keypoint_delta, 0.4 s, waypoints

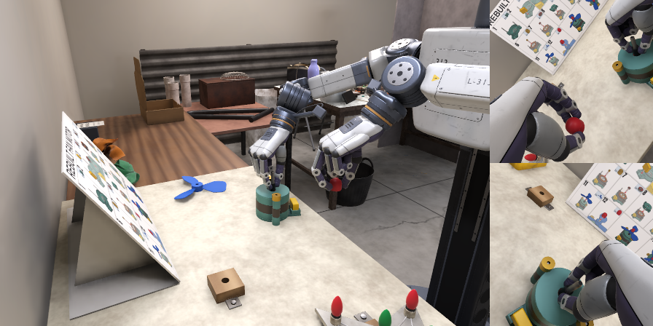R 59 376 777, 7 99 -11, -79 -2 -62, 3, tips 16 33 124, 16 56 125, 6 45 63, -10 42 56, -22 42 51. L 175 300 623, 0 100 0, 100 0 2, 17, tips 15 -31 124, 24 -62 125, 7 -63 125, -10 -43 56, -22 -42 51. Base. Camera 462, -1 38 92, 100 2 0

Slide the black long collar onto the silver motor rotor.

R500501500506500505494500495t500494500i499506500m500500501r500500500l501499501 L500500500485500500515500500t501487496i499506498m500506498r500500500l501500501 B500500500
